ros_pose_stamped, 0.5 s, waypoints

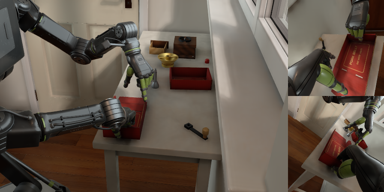R 495 -51 21, 1 20 -98, -2 98 20, 0, tips 16 39 123, 16 55 124, 7 46 62, -10 43 56, -22 42 51. L 518 126 82, -12 -1 -99, -77 63 8, 70, tips 15 12 123, 16 -101 125, 6 -43 75, -10 -40 66, -21 -39 62. Base. Camera 720 -895 663, -14 85 -50, 99 17 0
right_pose: {position: {x: 0.4951, y: -0.0507, z: 0.0209}, orientation: {x: -0.010, y: 0.995, z: 0.098, w: 0.004}}
right_gripper: {position: 0.0000}
right_thumb: {thumb_x: 0.0157, thumb_y: 0.0393, thumb_z: 0.1230}
right_index: {index_x: 0.0163, index_y: 0.0554, index_z: 0.1236}
right_middle: {middle_x: 0.0066, middle_y: 0.0457, middle_z: 0.0617}
right_ring: {ring_x: -0.0099, ring_y: 0.0428, ring_z: 0.0562}
right_little: {little_x: -0.0222, little_y: 0.0419, little_z: 0.0513}
left_pose: {position: {x: 0.5176, y: 0.1258, z: 0.0821}, orientation: {x: 0.430, y: -0.901, z: -0.019, w: 0.056}}
left_gripper: {position: 0.0697}
left_thumb: {thumb_x: 0.0152, thumb_y: 0.0124, thumb_z: 0.1230}
left_index: {index_x: 0.0157, index_y: -0.1012, index_z: 0.1252}
left_middle: {middle_x: 0.0058, middle_y: -0.0435, middle_z: 0.0746}
left_ring: {ring_x: -0.0101, ring_y: -0.0402, ring_z: 0.0665}
left_little: {little_x: -0.0211, little_y: -0.0393, little_z: 0.0621}
base: {forward: 0.0000, left: 0.0000, turn_left: 0.000}

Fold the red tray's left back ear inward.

right_pose: {position: {x: 0.4934, y: -0.0515, z: 0.0101}, orientation: {x: -0.010, y: 0.995, z: 0.094, w: -0.001}}
right_thumb: {thumb_x: 0.0171, thumb_y: 0.0525, thumb_z: 0.1180}
right_index: {index_x: 0.0181, index_y: 0.0427, index_z: 0.1186}
right_middle: {middle_x: 0.0066, middle_y: 0.0452, middle_z: 0.0627}
right_ring: {ring_x: -0.0100, ring_y: 0.0430, ring_z: 0.0564}
right_little: {little_x: -0.0219, little_y: 0.0419, little_z: 0.0514}
left_pose: {position: {x: 0.5342, y: 0.1496, z: 0.0775}, orientation: {x: 0.310, y: -0.950, z: -0.029, w: 0.013}}
left_gripper: {position: 0.0612}
left_thumb: {thumb_x: 0.0153, thumb_y: 0.0034, thumb_z: 0.1257}
left_index: {index_x: 0.0148, index_y: -0.0968, index_z: 0.1261}
left_middle: {middle_x: 0.0064, middle_y: -0.0431, middle_z: 0.0745}
left_ring: {ring_x: -0.0101, ring_y: -0.0401, ring_z: 0.0654}
left_little: {little_x: -0.0212, little_y: -0.0392, little_z: 0.0595}
